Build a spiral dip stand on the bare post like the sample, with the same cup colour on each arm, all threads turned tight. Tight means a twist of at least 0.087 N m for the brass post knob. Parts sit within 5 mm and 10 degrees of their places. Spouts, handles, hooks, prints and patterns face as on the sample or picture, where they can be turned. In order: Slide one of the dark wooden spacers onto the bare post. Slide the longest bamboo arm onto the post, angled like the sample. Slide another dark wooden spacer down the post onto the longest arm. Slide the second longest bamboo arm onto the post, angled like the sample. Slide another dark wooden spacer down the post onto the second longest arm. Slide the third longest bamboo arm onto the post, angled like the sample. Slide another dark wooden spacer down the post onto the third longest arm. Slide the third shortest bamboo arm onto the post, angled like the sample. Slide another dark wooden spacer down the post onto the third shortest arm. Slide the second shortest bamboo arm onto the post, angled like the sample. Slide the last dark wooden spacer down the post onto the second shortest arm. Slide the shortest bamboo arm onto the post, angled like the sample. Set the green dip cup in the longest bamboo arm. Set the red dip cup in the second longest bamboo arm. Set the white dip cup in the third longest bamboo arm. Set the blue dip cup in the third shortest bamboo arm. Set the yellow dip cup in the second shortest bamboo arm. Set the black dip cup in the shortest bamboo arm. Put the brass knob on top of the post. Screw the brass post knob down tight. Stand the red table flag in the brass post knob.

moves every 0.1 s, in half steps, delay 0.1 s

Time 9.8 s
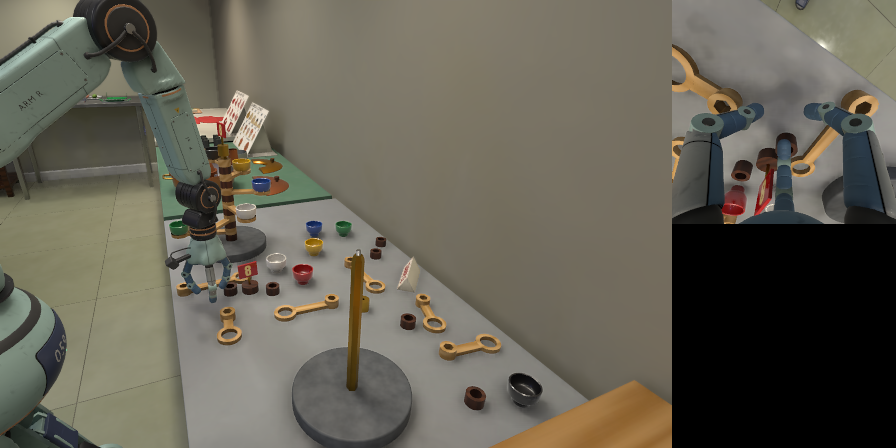C524 R425639460500600500459500591052t500466647i529517647m471517647e409494437

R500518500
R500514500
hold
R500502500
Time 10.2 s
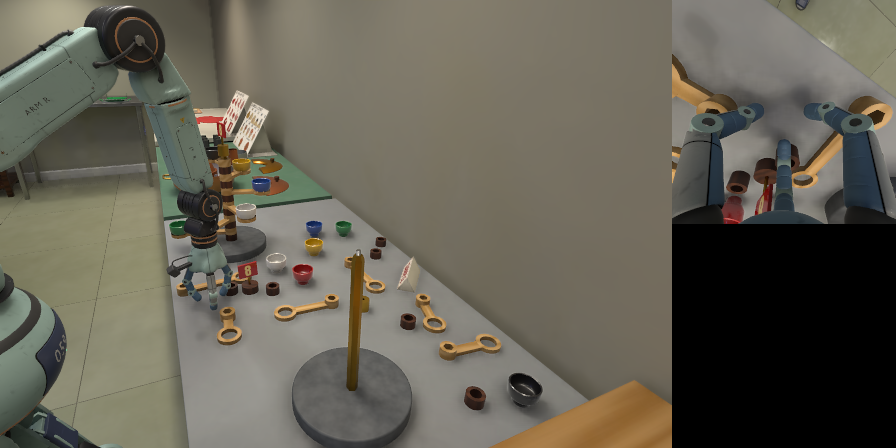C524 R425643460500600500459500591052t500466647i529517647m471517647e411498439

hold
hold
R500488500
R500474503500498500500
R502464517501488499500
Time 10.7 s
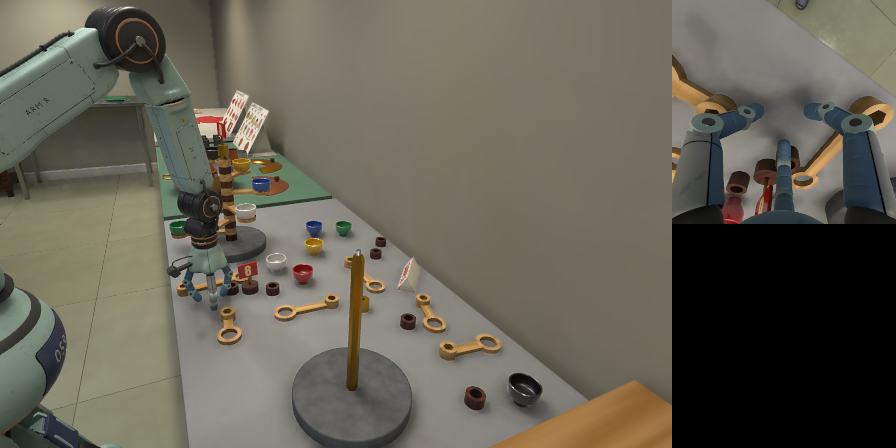C524 R425643460500600500459500591052t500466647i529517647m471517647e410497439

R509464536500478497500
R522466553499482499500
R532472558500494500500
R535480546501508501500
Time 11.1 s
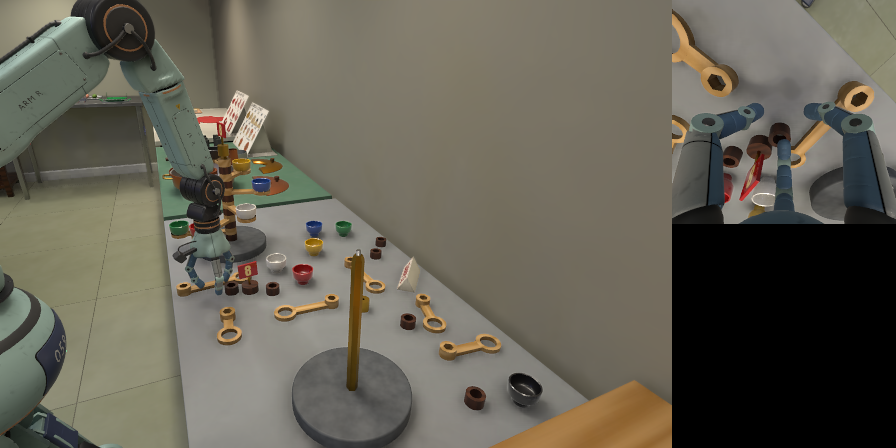C524 R428635467501600500449501586053t500466647i529517647m471517647e407493438

R529488528501518501500
R519494515501518501500
R511498509500512500500
hold
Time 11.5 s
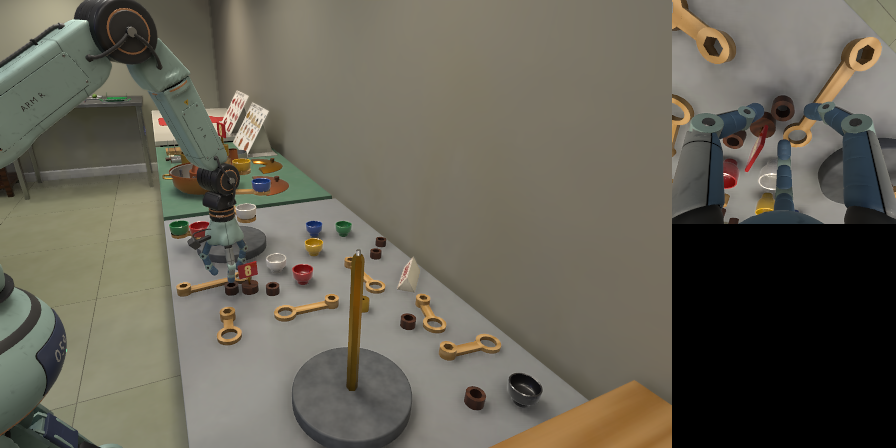C524 R434632474500600500457500591053t500466647i529517647m471517647e407495439

hold
hold
hold
hold
R501510499
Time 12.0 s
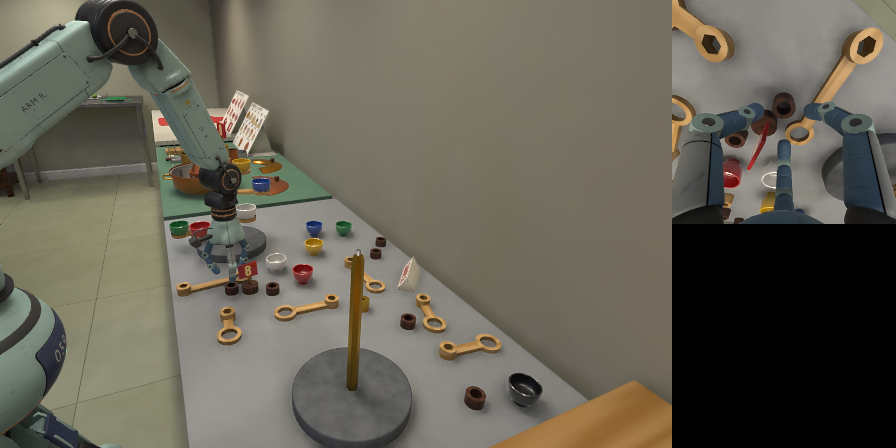C524 R434632474500600500460500591053t500466647i529517647m471517647e408495439

R503522500
R501534501
R501540501
R501536501503500500500
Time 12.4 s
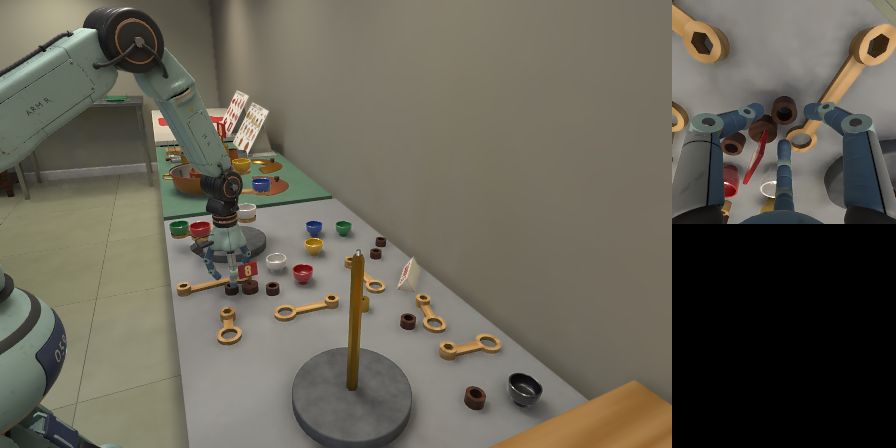C524 R435637474500600500460500591053t500466647i529517647m471517647e409498440

R500528500
R500520500500500500500
R500514500
R500508500
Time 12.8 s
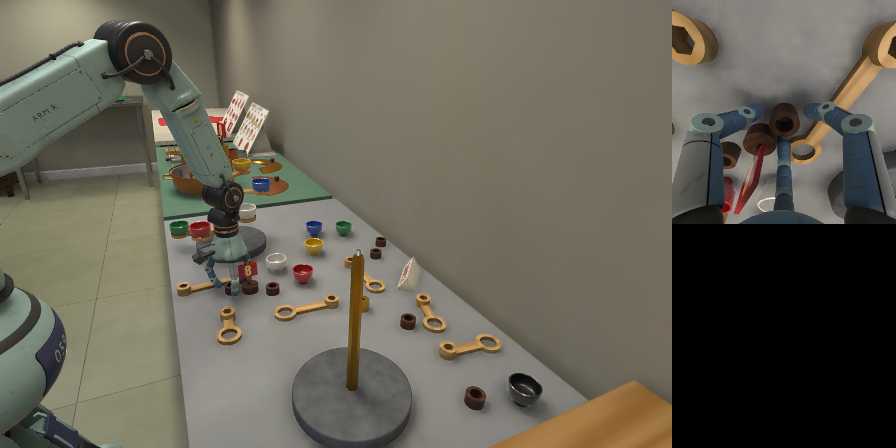C524 R435643474500600500459500591053t500466647i529517647m471517647e411503442

hold
hold
Rt500506500i495497500m505497500
Rt500512500i490494500m510494500
Rt500512500i490494500m510494500
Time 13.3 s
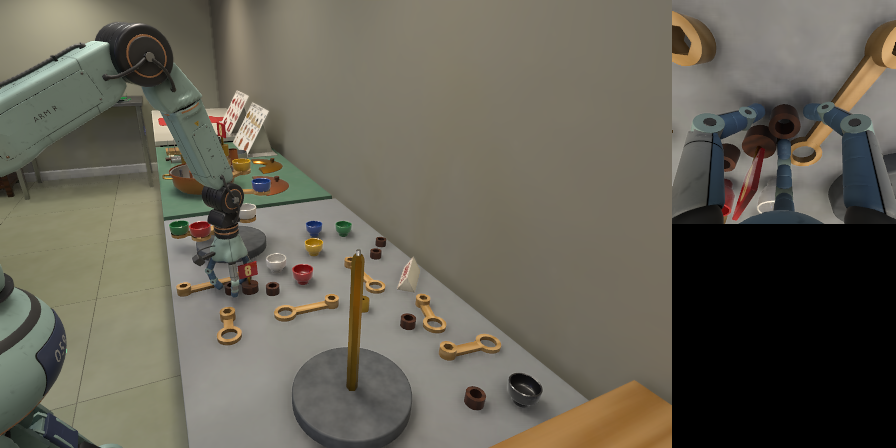C524 R435644474500600500459500591047t500469647i527516647m473516647e411504443

R500496500t500503500i498498500m502498500
R500484500t500504498i494496497m506496497
R497468497500498500500t500508496i489494495m510494495
R488448493500486500500t500512496i486492494m514492494
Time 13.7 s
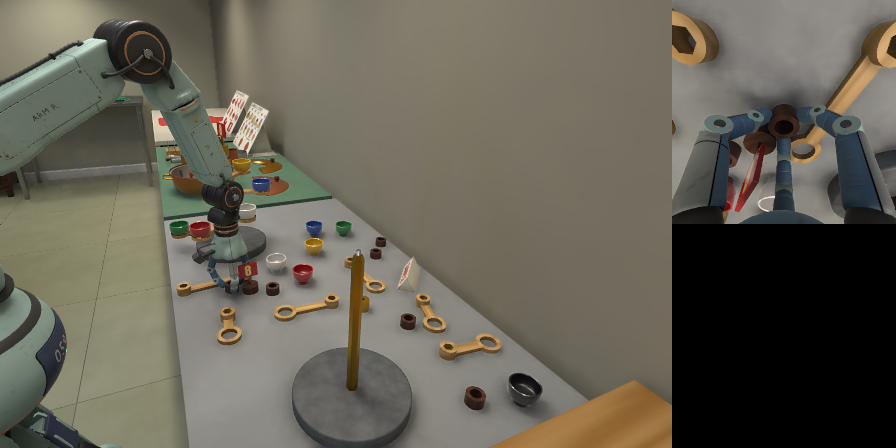C524 R435641474500600501459500591031t500476646i521512646m480511646e411503442

R481434485500472500500t500509497i490494496m510495496
R480428475499466499500
R485426467497468500500i490493496m510494496
R504422458497480500500
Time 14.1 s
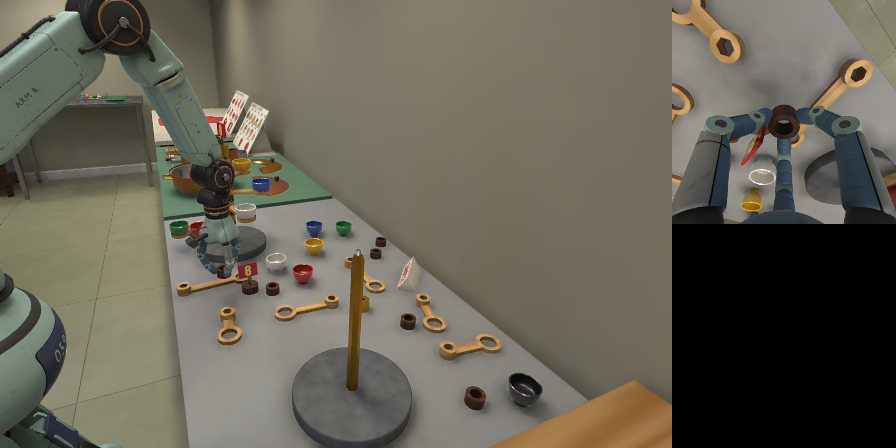C524 R431627470501600500442500582029t500477646i520512646m481511645e406491437

R524420447499498499500t500510496i488492494m511493495
R542424439500514500500t500511495i486491493m512492494
R553430437499526501500t500512495m513492494
R560434438499532501500
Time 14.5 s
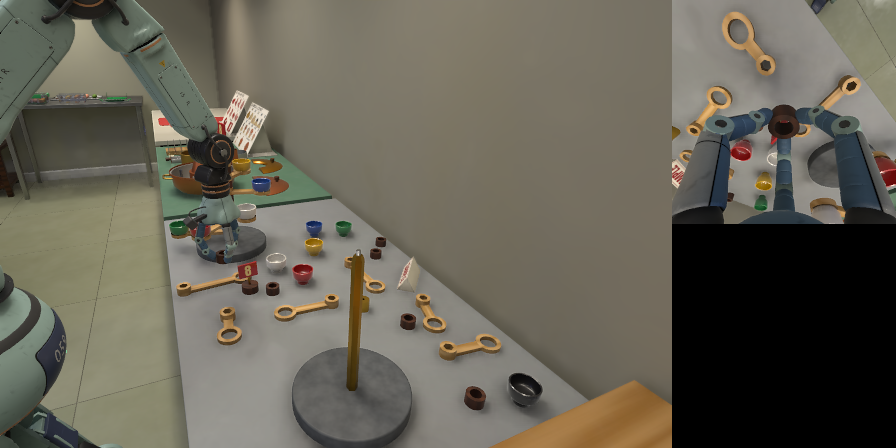C524 R437611459501600500444500583029t500478646i520512646m481511646e401479424

R563438438500534500500
R563440438500536500500
R567440437500538500500
R568444439499538501500
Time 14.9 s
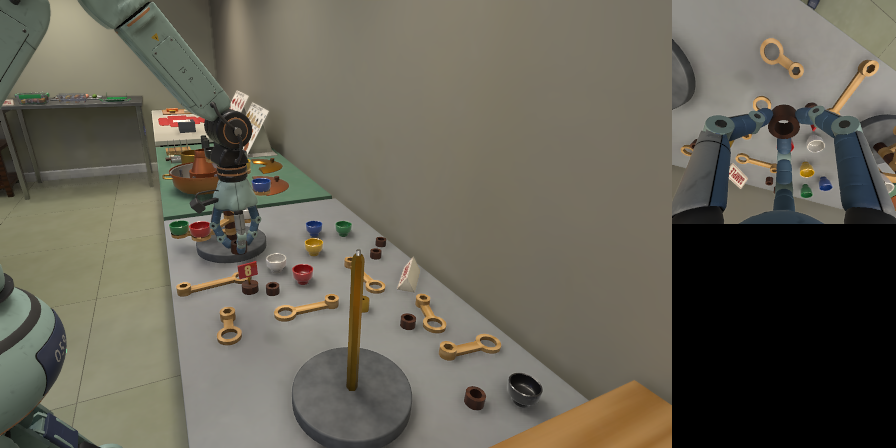C524 R451597445501600500467500594029t500478646i520512646m481511646e401473412

R568444439499536501500t500510496i488492494m510493495
R567444440500534500500t500511496i487491494m512492495
R568444439500534500500t500510496i488492494m510493495
R570446437500534500500t500509497i490493496m509494496
